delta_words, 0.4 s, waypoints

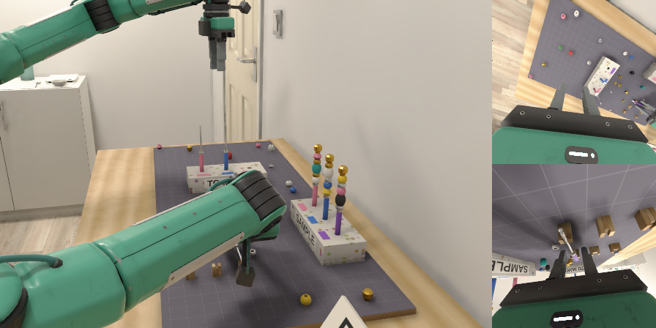R -18 416 707, -15 71 69, -98 0 -21, 30. L -74 164 1172, 0 100 -1, 48 -1 -88, 32. Base. Camera 450, 0 35 94, 100 0 0

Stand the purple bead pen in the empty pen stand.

R down 1 ccw 1 close 30 B500500500
